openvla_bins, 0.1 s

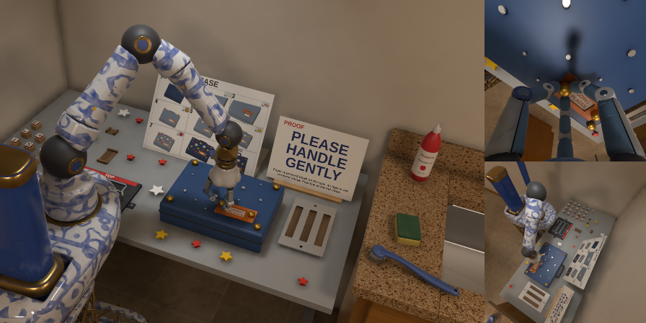R -59 120 1601, -9 77 63, 99 12 0, 19, tips 0 -18 146, 15 8 146, -15 8 146. Base. Camera 1215, 9 -77 -63

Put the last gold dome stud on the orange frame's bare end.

128 128 128 128 128 128 7 128 128 128 128 128 128 127 128 129 128 128 128
